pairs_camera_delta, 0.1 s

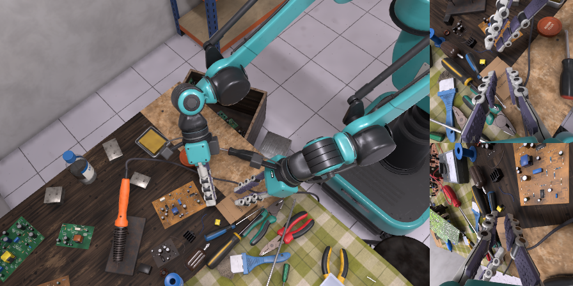R -12 133 969, 19 91 37, 6 -39 92, 14. L 68 130 961, -58 40 71, -4 -88 47, 20. Camera 987, -8 -46 -88

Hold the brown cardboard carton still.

R: position x=+0 y=+0 z=-1 | L: position x=+0 y=+0 z=-1
